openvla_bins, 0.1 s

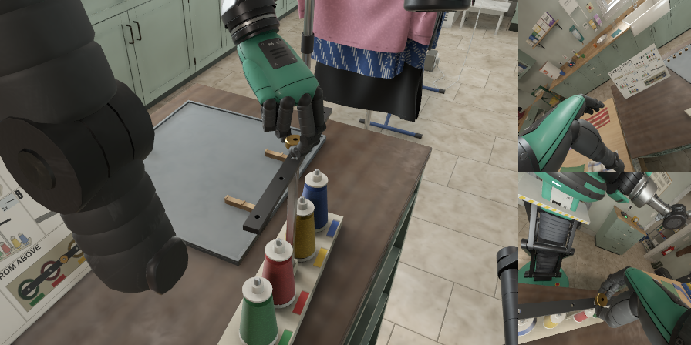R 45 -43 591, 4 79 62, 55 50 -67, 17, tips 16 31 124, 24 64 125, 6 62 125, -10 43 56, -22 41 51. L -78 -2 96, 0 79 61, 94 20 -27, 96, tips 15 12 123, 21 -106 124, 4 -106 125, -13 -107 122, -28 -104 102. Base. Camera 621, -1 -79 -62

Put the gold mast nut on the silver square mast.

128 130 130 128 128 128 6 128 128 128 128 128 128 128 128 128 128 128 128 128 128 128 128 128 128 128 128 128 255 128 128 128 128 128 128 128 128 128 128 128 128 128 128 128 128 128 128
